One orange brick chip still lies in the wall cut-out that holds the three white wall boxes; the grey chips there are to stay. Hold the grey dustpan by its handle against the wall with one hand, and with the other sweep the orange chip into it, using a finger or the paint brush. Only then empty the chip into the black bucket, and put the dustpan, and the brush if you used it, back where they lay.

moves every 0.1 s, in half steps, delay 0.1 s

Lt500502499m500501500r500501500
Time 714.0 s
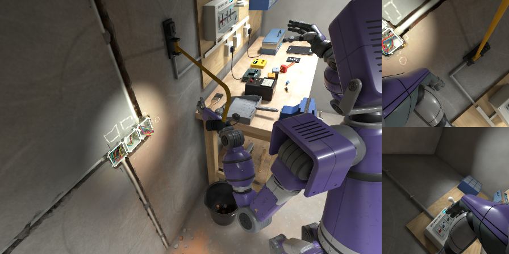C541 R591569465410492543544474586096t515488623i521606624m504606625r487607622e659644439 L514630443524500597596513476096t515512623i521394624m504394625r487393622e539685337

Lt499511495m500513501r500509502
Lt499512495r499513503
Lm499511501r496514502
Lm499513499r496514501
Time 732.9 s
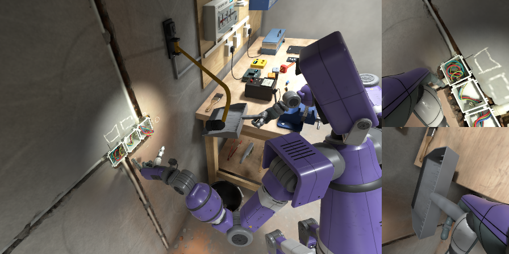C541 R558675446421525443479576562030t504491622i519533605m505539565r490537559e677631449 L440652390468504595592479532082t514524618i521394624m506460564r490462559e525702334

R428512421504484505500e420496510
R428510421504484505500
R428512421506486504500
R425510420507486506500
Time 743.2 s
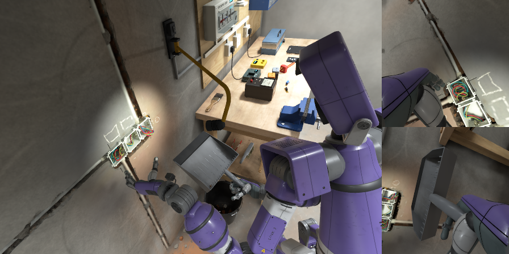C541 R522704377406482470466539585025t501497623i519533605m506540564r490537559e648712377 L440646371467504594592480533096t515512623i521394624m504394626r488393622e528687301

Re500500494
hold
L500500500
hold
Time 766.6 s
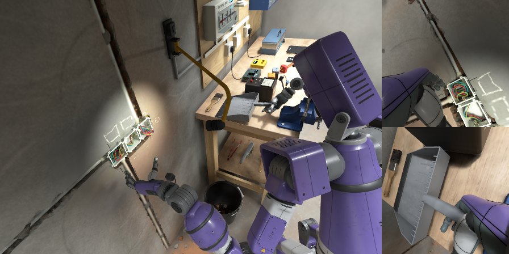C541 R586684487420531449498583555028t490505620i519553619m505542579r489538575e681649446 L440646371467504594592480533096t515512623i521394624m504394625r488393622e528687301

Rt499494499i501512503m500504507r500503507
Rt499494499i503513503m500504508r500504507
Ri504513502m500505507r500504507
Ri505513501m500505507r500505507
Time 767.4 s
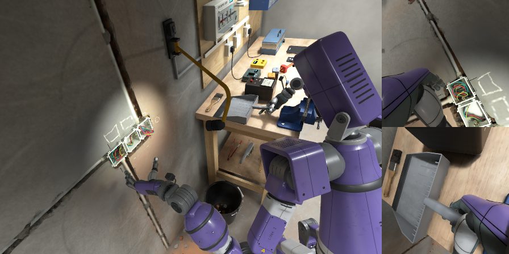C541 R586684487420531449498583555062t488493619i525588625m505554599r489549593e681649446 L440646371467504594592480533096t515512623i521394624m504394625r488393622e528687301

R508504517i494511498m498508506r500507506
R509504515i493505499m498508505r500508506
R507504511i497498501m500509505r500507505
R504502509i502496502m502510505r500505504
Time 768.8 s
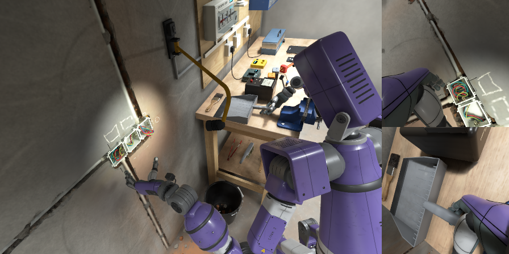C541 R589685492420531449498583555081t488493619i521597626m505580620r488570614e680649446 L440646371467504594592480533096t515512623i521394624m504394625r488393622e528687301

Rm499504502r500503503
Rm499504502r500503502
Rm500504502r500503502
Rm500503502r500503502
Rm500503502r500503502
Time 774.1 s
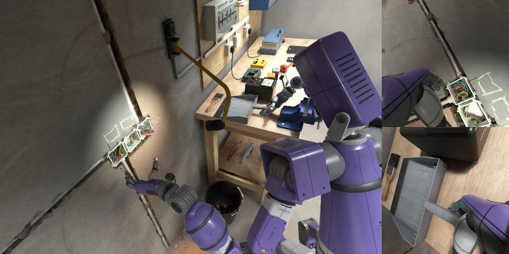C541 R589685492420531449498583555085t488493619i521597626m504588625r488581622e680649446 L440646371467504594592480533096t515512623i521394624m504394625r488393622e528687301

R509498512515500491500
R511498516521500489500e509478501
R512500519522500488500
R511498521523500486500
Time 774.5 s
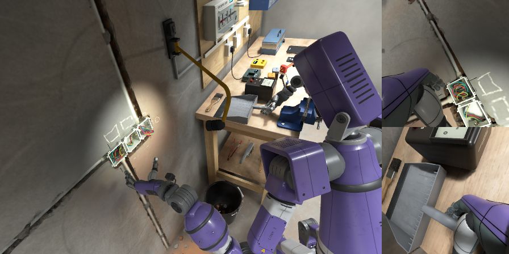C541 R591685495422542453503577564085t488493619i521597626m504588625r488581622e681647446 L440646371467504594592480533096t515512623i521394624m504394625r488393622e528687301

R510496518524500484500
R512482519526500485500
R512460519528500485500
R515428514528500485500
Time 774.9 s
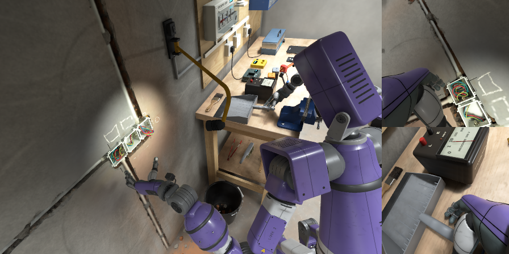C541 R593683499428558462510563577085t488493619i521598625m504588625r488581622e682643447 L440646371467504594592480533096t515512623i521394624m504394625r488393622e528687301

R516402508526500485500
R525392497516500489500e519440493
R531400488508500495500e522448490
R529420487e520464491
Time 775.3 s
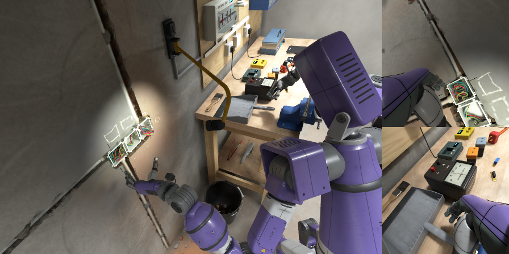C541 R598663500434569472516549586085t488493619i521598625m504588625r488581622e684632446 L440646371467503594592480533096t515512623i521394624m504394625r488393622e528687301

R521444489e510478495
R510468495
R506490499
hold
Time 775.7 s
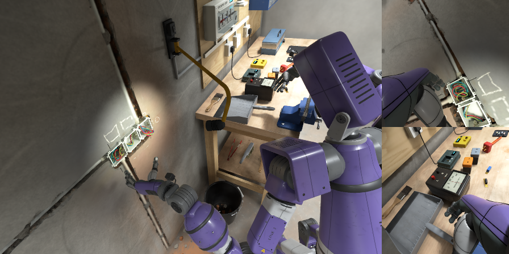C541 R602653498433569472516549586085t488493619i521598625m504588625r488581622e688626444 L440646371467504594592480533096t515512623i521394624m504394625r488393622e527687301

hold
hold
hold
hold
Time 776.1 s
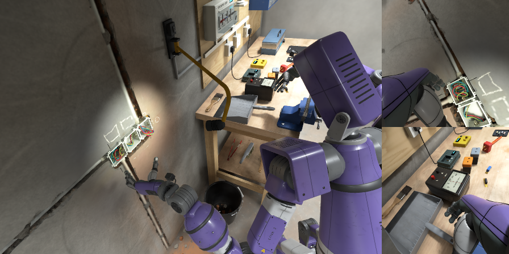C541 R602653498433569472515549586085t488493619i521598625m504588625r488581622e688627444 L440646371467504594592480533096t515512623i521394624m504394625r488393622e528687301

hold
hold
hold
hold
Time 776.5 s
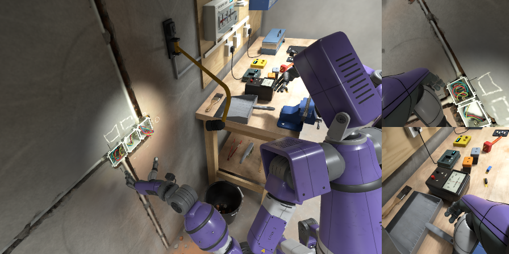C541 R602653498433569472515549586085t488493619i521598625m504588625r488581622e688627444 L440646371467504594592480533096t515512623i521394624m504394625r488393622e528687301

hold
hold
hold
hold
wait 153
done
